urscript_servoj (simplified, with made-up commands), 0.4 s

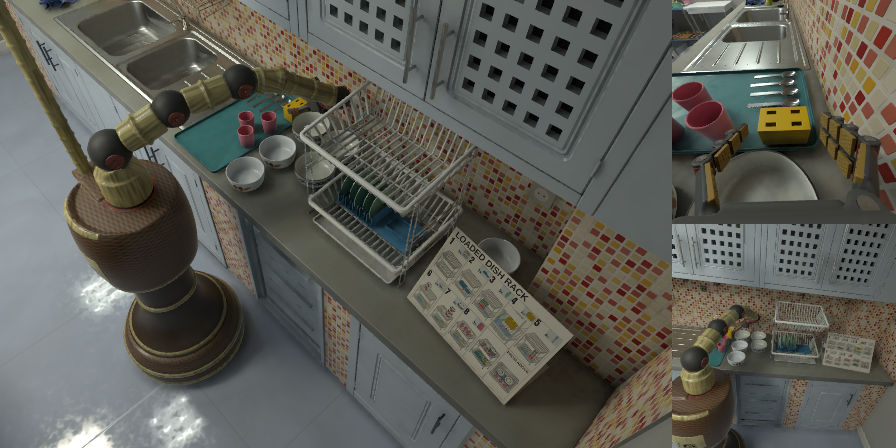R joints 16 70 5 49 52 82 54, 809 4 86, 0 82 -58, 100 0 0, 112. Torso joints 266. Base. Camera -260 -1282 1424, 43 44 -79, 71 -70 0
servoj([0.2793, 1.2165, 0.0803, 0.8597, 0.9155, 1.4363, 0.9358])
rq_move(40)
set_torso([0.266])
set_base([0.000, 0.000, 0.0000])

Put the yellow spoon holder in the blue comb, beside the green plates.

servoj([0.2438, 1.2288, 0.1060, 0.8752, 0.9407, 1.3805, 0.9103])
